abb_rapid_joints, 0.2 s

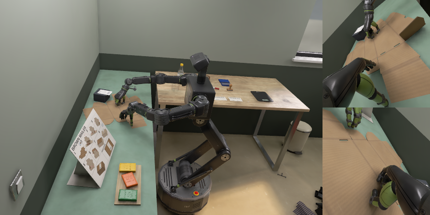R joints 70 37 -70 54 96 -56 -41, 640 -247 -2, 1 1 -100, 67 74 1, 13, tips 18 27 106, 17 66 107, 6 43 74, -10 40 66, -21 39 60. L joints 88 31 -100 85 92 -41 -5, 551 51 33, 1 0 -100, -54 84 0, 96, tips 15 13 123, 22 -106 124, 4 -106 125, -13 -103 122, -29 -101 104. Torso joints 402. Base. Camera 458 1694 1130, -8 -86 -50, -99 4 9
T_ROB_R: MoveAbsJ [69.7,36.8,-69.7,54.2,95.6,-55.8,-40.6], vmax, fine, tool0;
T_ROB_R: g_MoveTo 12.5;
T_ROB_R: Set_thumb [17.8,27.3,106.2];
T_ROB_R: Set_index [17.4,66.4,107.3];
T_ROB_R: Set_middle [6.3,43.3,74.1];
T_ROB_R: Set_ring [-10.1,40.0,66.1];
T_ROB_R: Set_little [-21.1,39.4,59.9];
T_ROB_L: MoveAbsJ [88.1,31.1,-100.5,84.9,92.3,-41.4,-5.3], vmax, fine, tool0;
T_ROB_L: g_MoveTo 96.0;
T_ROB_L: Set_thumb [15.0,12.8,122.8];
T_ROB_L: Set_index [21.6,-106.5,124.0];
T_ROB_L: Set_middle [4.3,-105.6,125.2];
T_ROB_L: Set_ring [-12.6,-103.4,122.0];
T_ROB_L: Set_little [-28.5,-100.5,104.0];
Set_torso [402.0];
Set_base [0.0,0.0,0.0];

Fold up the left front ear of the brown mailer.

T_ROB_R: MoveAbsJ [68.8,36.3,-69.9,53.1,95.7,-55.4,-41.7], vmax, fine, tool0;
T_ROB_R: g_MoveTo 15.8;
T_ROB_R: Set_thumb [16.8,25.5,109.1];
T_ROB_R: Set_index [16.6,68.3,109.8];
T_ROB_R: Set_middle [6.3,43.4,74.1];
T_ROB_R: Set_ring [-10.2,39.9,66.0];
T_ROB_R: Set_little [-21.6,39.5,59.6];
T_ROB_L: MoveAbsJ [87.4,30.7,-99.4,83.1,94.9,-42.3,-8.5], vmax, fine, tool0;
T_ROB_L: g_MoveTo 91.6;
T_ROB_L: Set_thumb [15.1,5.8,124.8];
T_ROB_L: Set_index [21.1,-101.1,125.9];
T_ROB_L: Set_middle [4.0,-100.5,125.5];
T_ROB_L: Set_ring [-12.6,-99.0,121.6];
T_ROB_L: Set_little [-27.6,-90.3,108.0];
